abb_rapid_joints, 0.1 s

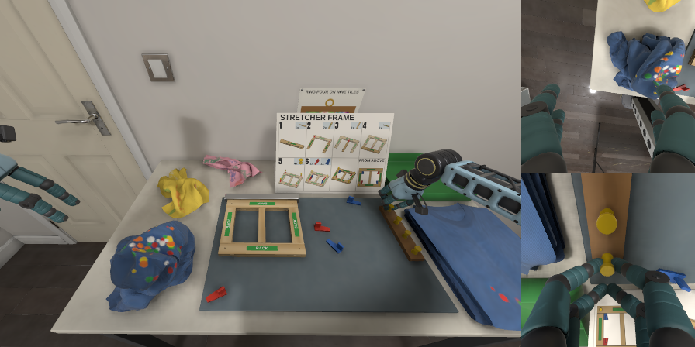R joints 66 80 -76 86 83 -66 -75, 495 -510 844, 24 -4 -97, 15 99 0, 6, tips 18 -12 131, 19 10 131, -19 5 130, -19 -7 131. L joints 118 77 -91 107 -76 113 -58, 399 371 1083, 0 0 -100, 0 -100 0, 112, tips 19 66 131, 19 -66 131, -19 -66 131, -19 66 131. Torso joints 649. Base. Camera 136 -12 1356, 74 -11 -66, -14 -99 0
T_ROB_R: MoveAbsJ [65.7,80.4,-75.7,85.9,82.9,-66.1,-75.1], vmax, fine, tool0;
T_ROB_R: g_MoveTo 5.8;
T_ROB_R: Set_thumb [18.5,-11.8,130.9];
T_ROB_R: Set_index [18.6,10.2,131.3];
T_ROB_R: Set_middle [-18.6,5.1,130.5];
T_ROB_R: Set_ring [-18.6,-7.5,130.6];
T_ROB_L: MoveAbsJ [117.7,77.1,-90.8,106.7,-75.8,113.2,-57.5], vmax, fine, tool0;
T_ROB_L: g_MoveTo 111.7;
T_ROB_L: Set_thumb [18.6,66.1,131.0];
T_ROB_L: Set_index [18.6,-66.1,131.0];
T_ROB_L: Set_middle [-18.6,-66.1,131.0];
T_ROB_L: Set_ring [-18.6,66.1,131.0];
Set_torso [648.6];
Set_base [0.0,0.0,0.0];

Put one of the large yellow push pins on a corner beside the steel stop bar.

T_ROB_R: MoveAbsJ [66.2,80.6,-75.3,86.2,83.1,-67.0,-75.1], vmax, fine, tool0;
T_ROB_R: g_MoveTo 0.0;
T_ROB_R: Set_thumb [18.5,-7.9,129.5];
T_ROB_R: Set_index [18.6,3.1,129.0];
T_ROB_R: Set_middle [-18.6,0.4,128.3];
T_ROB_R: Set_ring [-18.6,-2.9,128.5];
